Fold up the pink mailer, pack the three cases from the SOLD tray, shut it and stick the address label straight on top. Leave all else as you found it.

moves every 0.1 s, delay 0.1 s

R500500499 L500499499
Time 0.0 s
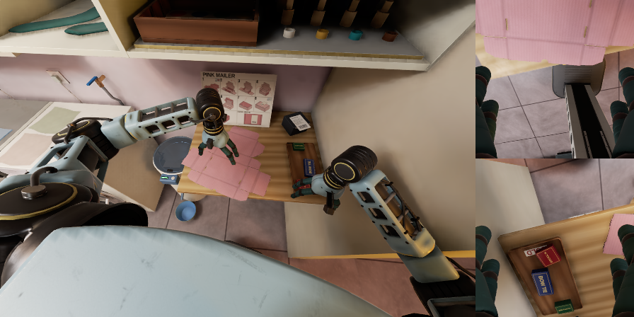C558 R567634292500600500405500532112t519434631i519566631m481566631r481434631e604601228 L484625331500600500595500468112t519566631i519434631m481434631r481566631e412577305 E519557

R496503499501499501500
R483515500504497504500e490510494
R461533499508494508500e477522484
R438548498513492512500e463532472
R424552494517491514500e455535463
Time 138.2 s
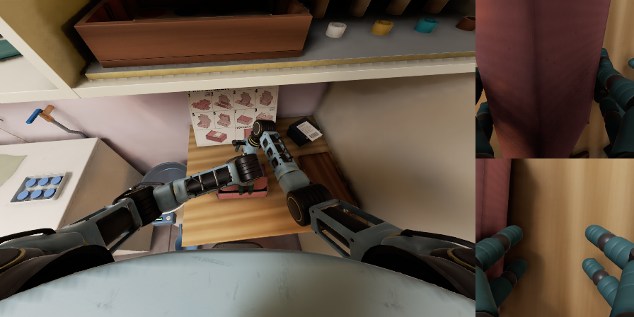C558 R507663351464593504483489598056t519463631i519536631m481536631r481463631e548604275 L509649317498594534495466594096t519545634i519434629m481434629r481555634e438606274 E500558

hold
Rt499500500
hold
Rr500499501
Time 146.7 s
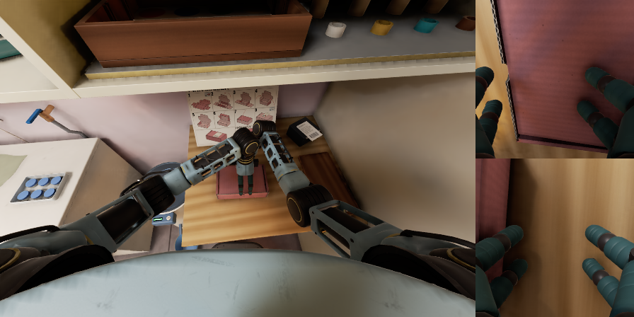C558 R507664350464593505484489598056t519464631i519536631m481536631r481464631e548604274 L509654316501599487495513599082t519535631i519437630m481438631r481531631e446601279 E500558

R500500498 Lt500496501
Lr500501501
Rt499500500 Lt499495501
L500506496
Lr500502501
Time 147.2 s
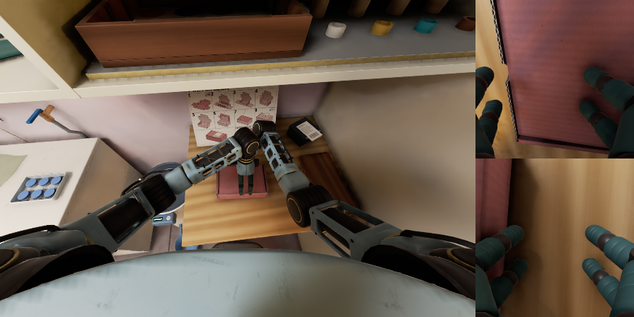C558 R507664350464593505483489598055t519464631i519536631m481536631r481464631e548604274 L509654317500599487496513599080t518534631i519437630m481438631r481533631e447601280 E500558

R505493500503501500500t500508500i500492500m500492500r500508500 L500502495t500498500
R522474504511502500500t500512500i500488500m500488500r500512500 L497492492500500500500t501500500r500501500
R542455507519503499500i500488500m500488500r500512500 L492481490502500500500t500502500i500498500m500498500r500501500
R561445508525504498500t500506499i500489498m500490498r500510498 L485472494506500500500t500505500i500496500m500496500r500502500
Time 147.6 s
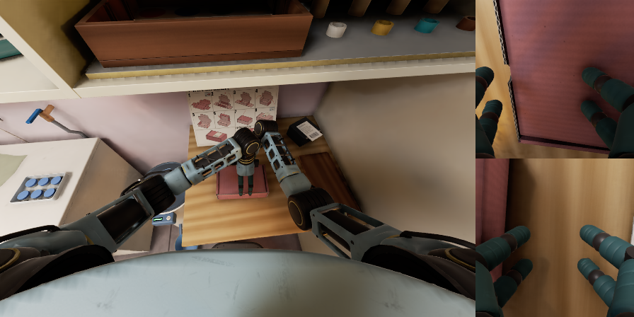C558 R510660351464593510485484597040t518473631i519529631m481529631r481471631e549605272 L509653315500599487496513599079t519533632i519437630m481438631r481535631e446601279 E500558

R573444507528504498500t500501500i500498500m500498500r500502500 L479471501508500500500t500521500i500495501r500519500
R581451505529504498500t500506499i500491498m500491498r500509498 L474479512508500500500i500497501
R586456506530504498500t500500501i500501501m500500501r500500501 L471488521508500501500t500515499i500502501
R588460506530504497500t500501500i500501500 L470494527507500501500i500506501m500502500
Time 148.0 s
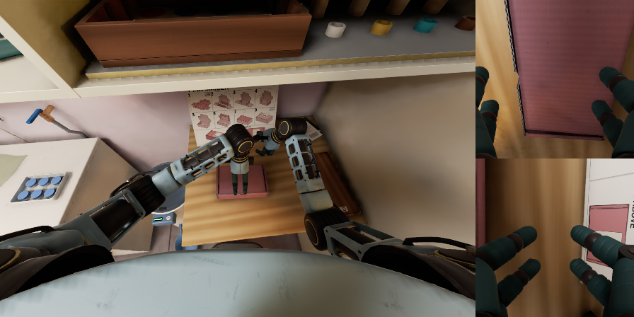C558 R528646354466588534488461591030t518476631i519522631m481523631r481477631e560613262 L504646316500600494496506600100t519549632i519432630m481434631r481547632e439602280 E500558

R590462506530504497500r500497501 L469497528507500501500i500509500m500505500
R590462506531504497500t500499500e536504465 L469498528507500500500i500510500m500508500
R590462506531504497500 L468499528508500500500i500508500m500509500
R590462506531505497500 L468498529508500500500m500508500
